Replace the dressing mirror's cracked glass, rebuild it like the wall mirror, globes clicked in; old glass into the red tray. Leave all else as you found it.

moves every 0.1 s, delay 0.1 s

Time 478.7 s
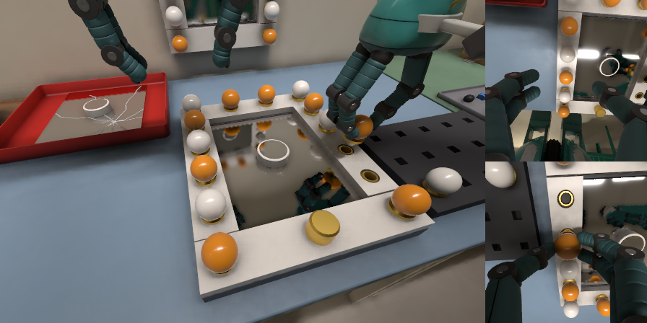C545 R540543307498600498404498473023t500480644i512520646m488520646e611486281 L484521302499600501596500527064t500541645i512460646m488460646e414462278 E491546

hold
R499504500501500500500
R499509500
R499513500
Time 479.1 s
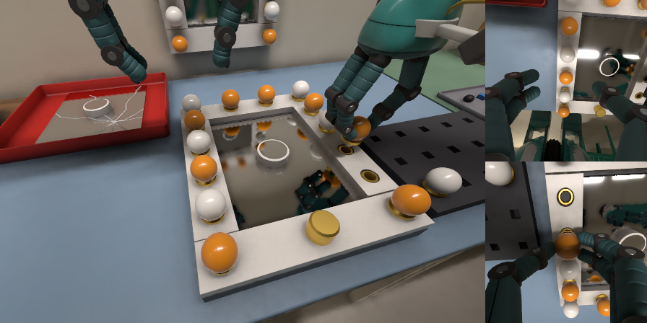C545 R539544307498600499404498473023t500480644i512520646m488520646e611487281 L484521302499600501596500527064t500541645i512460646m488460646e414462278 E491546

R500514500
R500510500
hold
hold
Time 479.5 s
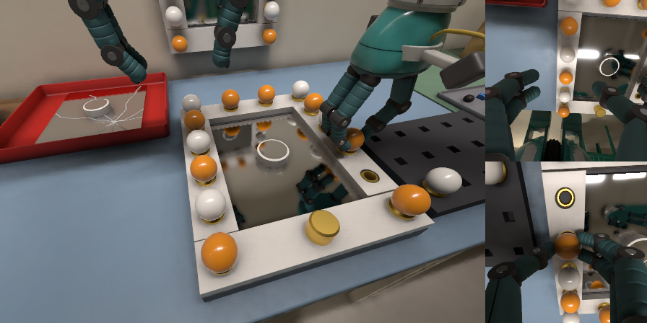C545 R539548307498600499404498473023t500480644i512520646m488520646e611489281 L484521302499600501596500527064t500541645i512460646m488460646e414462278 E491546

hold
R500511500
R500519500
R501519500500500500500
R501516500
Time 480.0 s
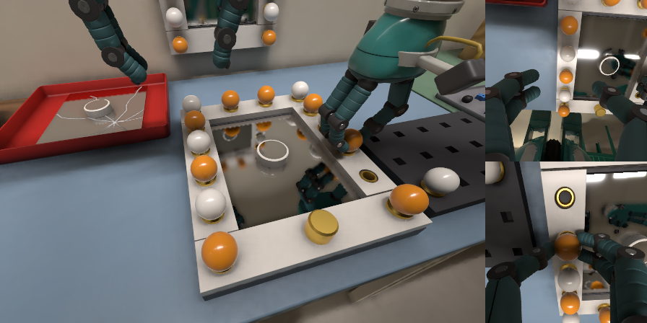C545 R539550308497600501404498473023t500480644i512520645m488520645e610490281 L484521302499600501596500527064t500541645i512460646m488460646e414463279 E491546

R501507500
R501498500
R501497501
hold
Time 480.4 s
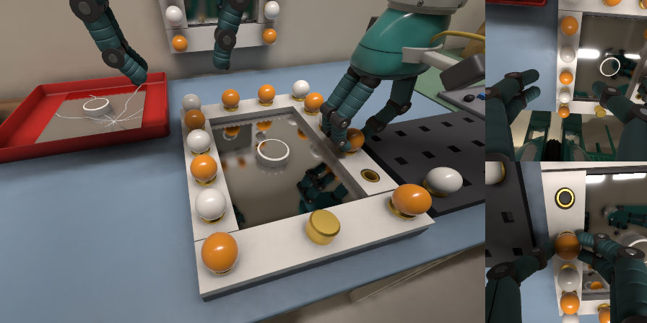C545 R539548307498600499404498473023t500480644i512520646m488520646e611489280 L484521302499600500596500527064t500541645i512460646m488460646e414463278 E491546

R500498501
hold
Rt500522491i500482494m500482494
R500499501t500508497i500494498m500494498
R500500501t500499500i500501500m500501500
Rt500498500i500502500m500502500
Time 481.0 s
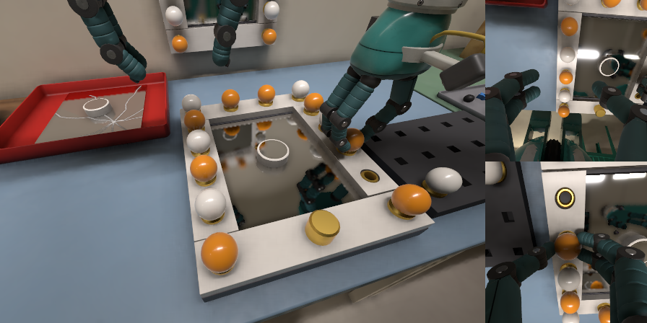C545 R539549307498600500404498473024t500480644i512521646m488520646e611489280 L484520302499600501596500527064t500541645i512460646m488460646e414462278 E491546

Rt500497500i500503500m500503500
Rt500496500i500504500m500504500
R500499500t500491501i500508500m500509500
R500491499i500508500m500507500
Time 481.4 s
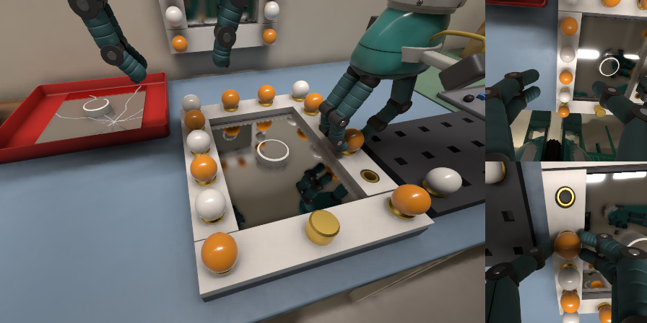C545 R539549307498600500404498473031t500476644i512525647m488524646e611489280 L484521302499600501596500527064t500541645i512460646m488460646e414462278 E491546

R502482498i500505500
R511477493e511482497
R522478485500500499500
R532485479t500499500
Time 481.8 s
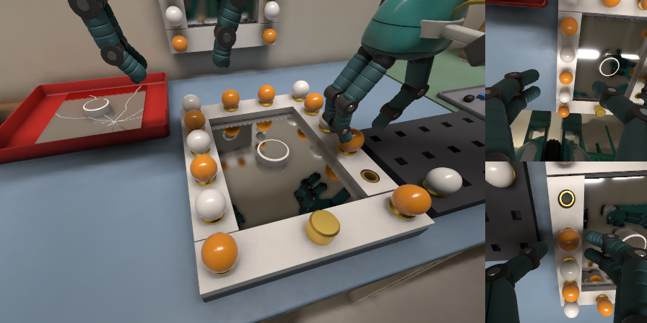C545 R541542306498600500404498473045t500469645i512531647m488530646e613485280 L484521302499600501596500527064t500541645i512460646m488460646e414462278 E491546

R538494474499500499500
R540502473499500499500
R538508474499500498500
R527513482
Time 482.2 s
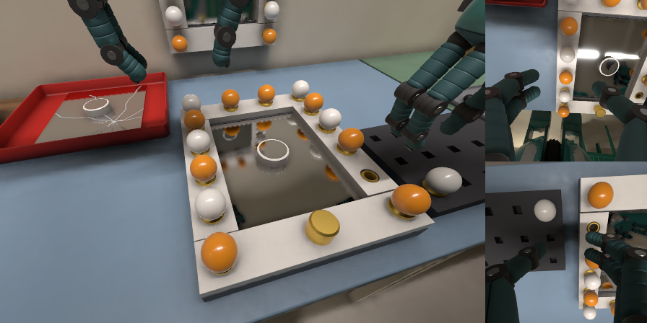C545 R556538296499600500404499473046t500468645i512531647m488531646e626476268 L484521302499600501596500527064t500541645i512460646m488460646e414462278 E491546

R515515490
R506511496
hold
hold
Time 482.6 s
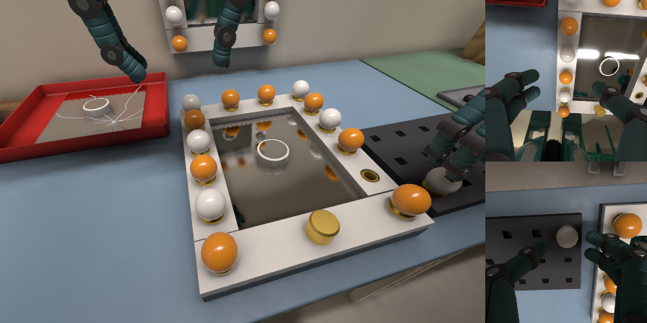C545 R564544290500600500404500473046t500468645i512531647m488531646e632473261 L484521302499600501596500527064t500541645i512460646m488460646e414462278 E491546

hold
R501508501
R501516502501500500500t500503500i500497500m500497500
R500518501t500508498i500494499m500494499
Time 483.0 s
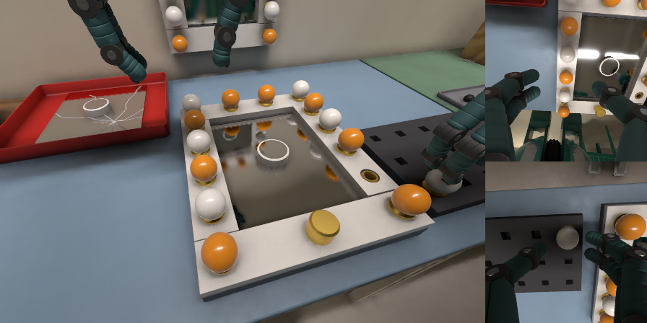C545 R564547291501600500404500473045t500468645i512531647m488530646e632475261 L484521302499600501596500527064t500541645i512460646m488460646e414462278 E491546

R500515501t500503500i500497500m500497500
R500510500t500509500i500490500m500491500
Rt500510501i500489501m500489501
R500501500t500504499i500496499m500497499
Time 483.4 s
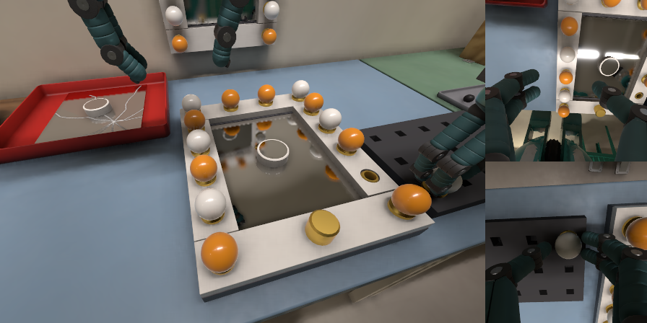C545 R564551291500600500404500473033t500475645i512525647m488524646e631477261 L484521302499600501596500527064t500541645i512460646m488460646e414462278 E491546

Rt500514494i500489496m500489496
Rt500525488i500481492m500481492
R500499500t500529486i500478491m500478491
R500490500i500478492m500477492
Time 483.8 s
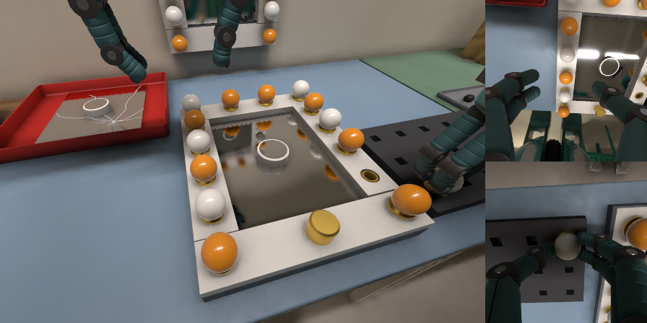C545 R564552291500600500404500473024t500480644i512520646m488521645e631478260 L484521302499600501596500527064t500541645i512460646m488460646e414462278 E491546

R500481500i500478491m500477491
R500478500
R500478500
R496479500
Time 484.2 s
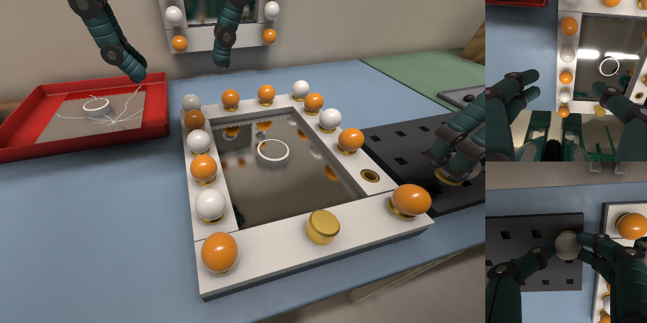C545 R564543291500600501404500473023t500480644i512520646m488520646e632472260 L484521302499600501596500527064t500541645i512460646m488460646e414462278 E491546

R492482501499500501500
R486490502e493501511
R482496503
R479499503
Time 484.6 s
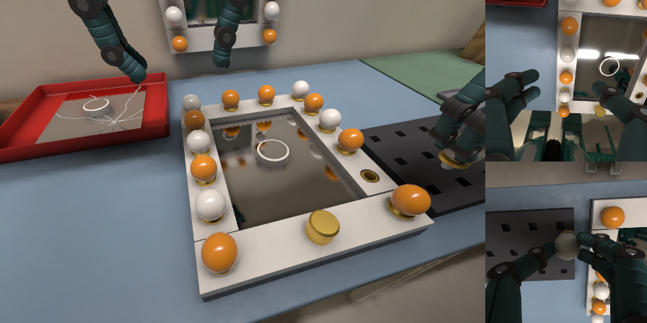C545 R559538292499600500404499473023t500480644i512520646m488520646e629473265 L484521302499600501596500527064t500541645i512460646m488460646e414462278 E491546

R478501503
R478500503500500501500
R478500503
R479501504
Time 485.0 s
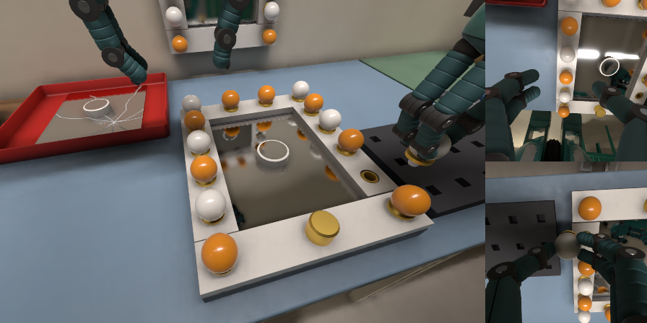C545 R550538293499600500404499473023t500480644i512520646m488520646e622479272 L484521302499600501596500527064t500541645i512460646m488460646e414463278 E491546

R480504503500500501500
R486510502
R492516501
R497512500
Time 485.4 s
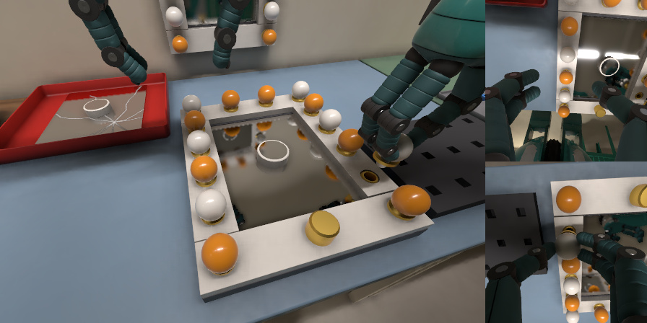C545 R543541294498600499404498473023t500480644i512520646m488520646e618483276 L484521302499600501596500527064t500541645i512460646m488460646e414463278 E491546

hold
hold
R500503500
R499507501500500501500
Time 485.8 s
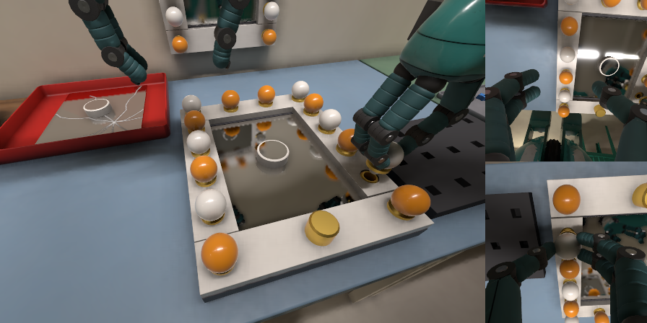C545 R543544294498600500404498473023t500480644i512520646m488520646e617486276 L484521302499600501596500527064t500541645i512460646m488460646e414463278 E491546

R499512501
R500514500
R500510499
hold
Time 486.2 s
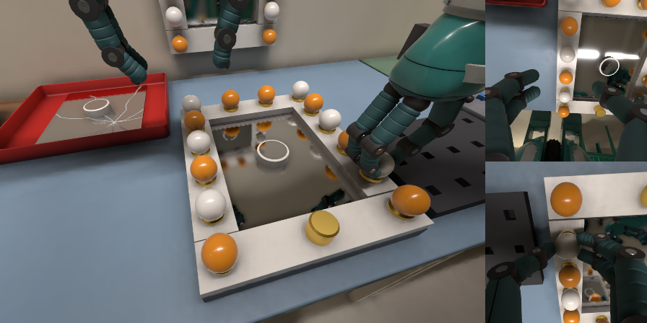C545 R543548294497600499404497473023t500480644i512520646m488520646e617488275 L484521302499600501596500527064t500541645i512460646m488460646e414463278 E491546

R500501500
hold
R500503500
R500511500
R500518500
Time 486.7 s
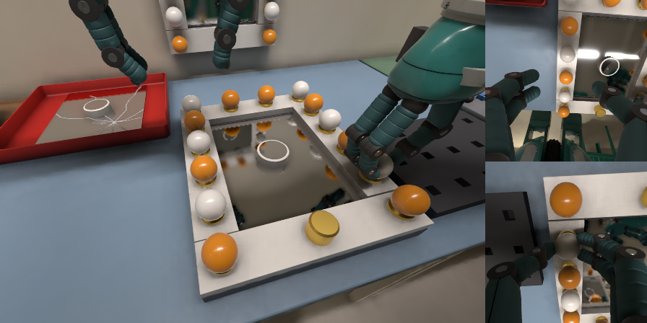C545 R543548294497600500404497473023t500480644i512520645m488520646e617488275 L484521302499600501596500527064t500541645i512460646m488460646e414463278 E491546

R500518500500500500500
R501515500
R501505500
R501497501
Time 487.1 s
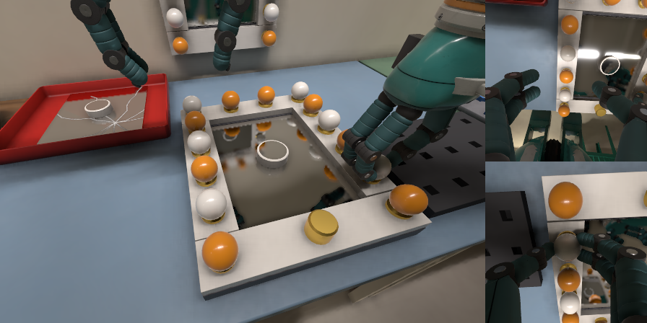C545 R543550294497600501404497473023t500480643i512520644m488519645e617489275 L484521302500600501596500527064t500541645i512460646m488460646e414463279 E491546

R501496501
R501496501
hold
hold
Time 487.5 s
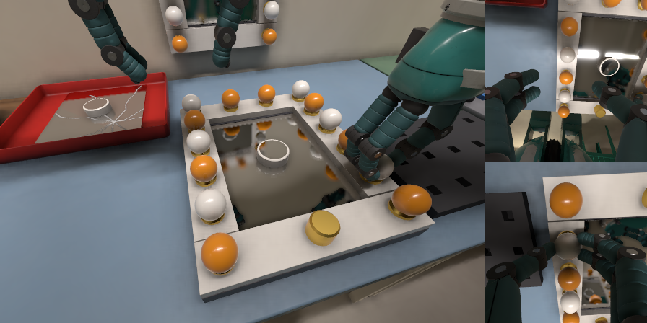C545 R543548294497600500404497473023t500480643i512521645m488520646e617489275 L484521302499600501596500527064t500541645i512460646m488460646e414462278 E491546

R500498501t500521491i500482494m500482494
R500499501t500507497i500494498m500494498
Rt500499500i500501500m500501500
Rt500498500i500502500m500502500
Rt500497500i500503500m500503500
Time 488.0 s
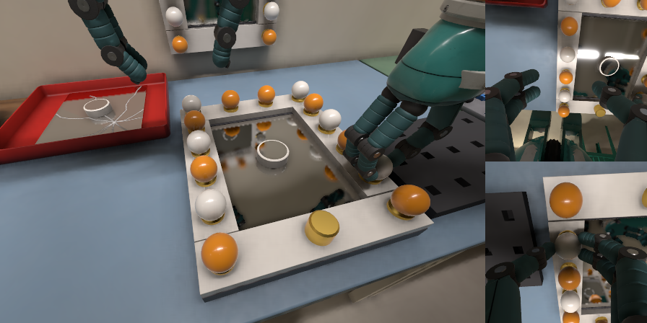C545 R543548294497600500404497473027t500479644i512522646m488522646e617489275 L484521302499600501596500527064t500541645i512460646m488460646e414462278 E491546

R500499500t500496500i500504500m500504500
R500491500t500492501i500507500m500507500
R501481500t500492501i500507500
R503472500t500494501i500505500e504481504
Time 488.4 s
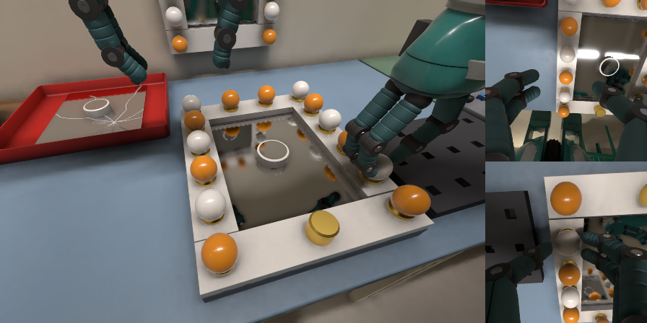C545 R543546294497600500404497473037t500473644i512528646m488527646e617488275 L484521302499600501596500527064t500541645i512460646m488460646e414463278 E491546

R507467500
R514465502t500498501
R520465503m500501500
R526469504
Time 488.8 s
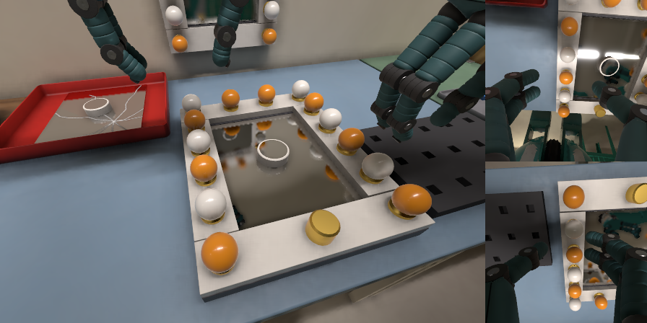C545 R549529295497600500404497473046t500468645i512531646m488530646e622475274 L484520302499600501596500527064t500541645i512460646m488460646e414462278 E491546

R530474505
R526481504
R519488503
R510494502
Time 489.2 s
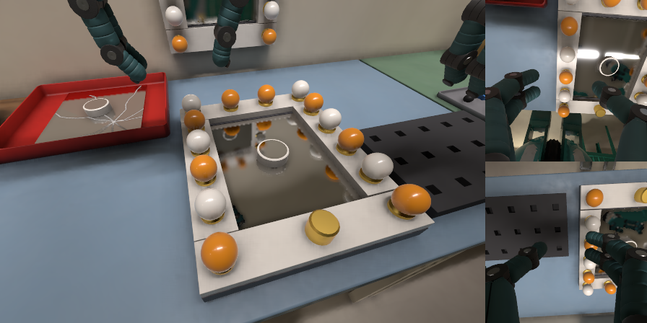C545 R558521296497600500404497473046t500468646i512531646m488531646e628467267 L484521302499600501596500527064t500541645i512460646m488460646e414462278 E491546

hold
hold
hold
hold
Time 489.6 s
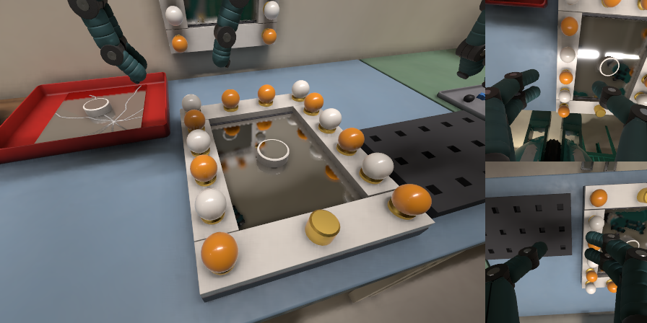C545 R560520297497600500404497473046t500468646i512531646m488531646e630464265 L484521302499600501596500527064t500541645i512460646m488460646e414462278 E491546

hold
hold
hold
hold
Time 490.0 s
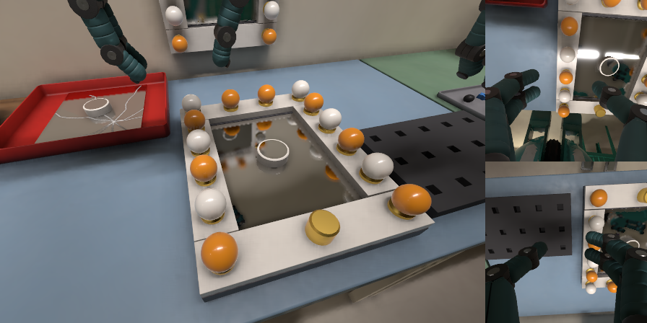C545 R560520297497600500404497473046t500468646i512531646m488531646e630465265 L484521302499600501596500527064t500541645i512460646m488460646e414462278 E491546

hold
hold
hold
hold
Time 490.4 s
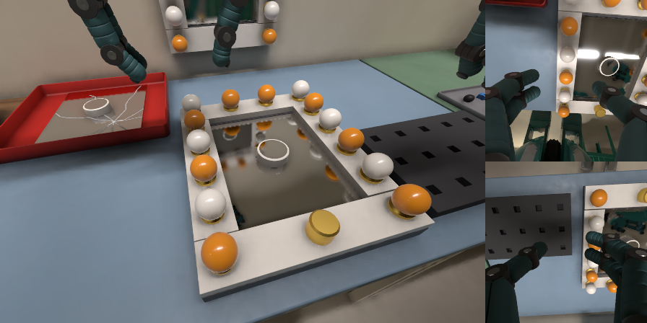C545 R560520297497600500404497473046t500468646i512531646m488531646e629465265 L484521302499600501596500527064t500541645i512460646m488460646e414462278 E491546

done
